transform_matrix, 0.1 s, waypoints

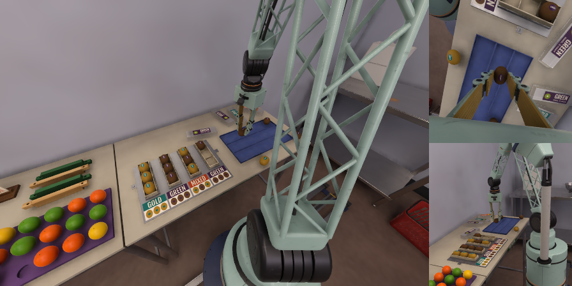R 502 -278 972, 0 -1 -100, 98 21 0, 41. Base. Head -30 46. Camera 50 170 1493, 60 -35 -72, -50 -87 0
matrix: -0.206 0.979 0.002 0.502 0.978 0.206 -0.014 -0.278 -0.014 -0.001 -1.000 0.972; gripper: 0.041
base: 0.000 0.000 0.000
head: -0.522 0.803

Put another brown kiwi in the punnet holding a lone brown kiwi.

matrix: -0.287 0.958 0.005 0.503 0.958 0.287 0.001 -0.263 0.000 0.005 -1.000 0.975; gripper: 0.038
head: -0.516 0.805
